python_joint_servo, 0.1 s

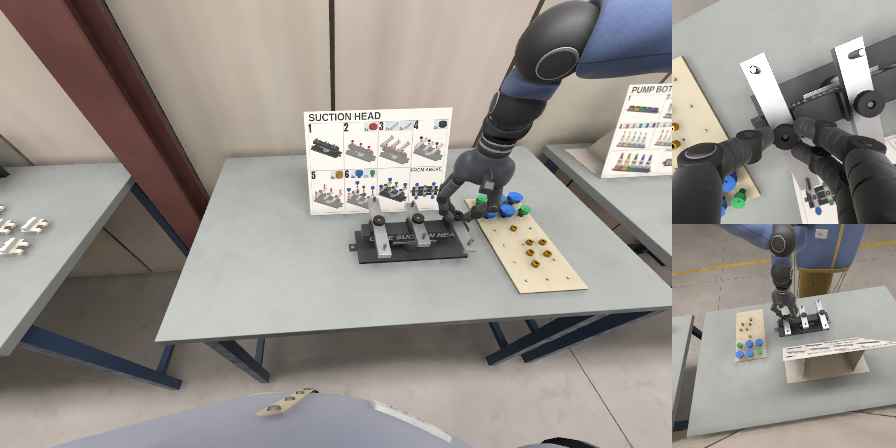R joints 125 44 -119 128 -73 17 93, 601 -231 129, 0 -1 -100, 23 97 -1, 19, tips 0 -22 177, 15 20 178, -15 19 178. Torso joints 614. Base. Camera 133 6 576, 65 11 -76, 16 -99 -1
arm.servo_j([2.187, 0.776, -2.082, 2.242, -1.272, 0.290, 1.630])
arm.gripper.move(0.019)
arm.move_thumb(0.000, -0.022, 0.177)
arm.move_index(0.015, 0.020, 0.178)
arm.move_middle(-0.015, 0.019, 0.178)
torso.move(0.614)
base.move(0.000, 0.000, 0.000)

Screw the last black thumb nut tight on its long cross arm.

arm.servo_j([2.176, 0.778, -2.065, 2.238, -1.285, 0.295, 2.046])
arm.gripper.move(0.004)
arm.move_thumb(0.000, -0.014, 0.174)
arm.move_index(0.015, 0.015, 0.176)
arm.move_middle(-0.015, 0.013, 0.176)
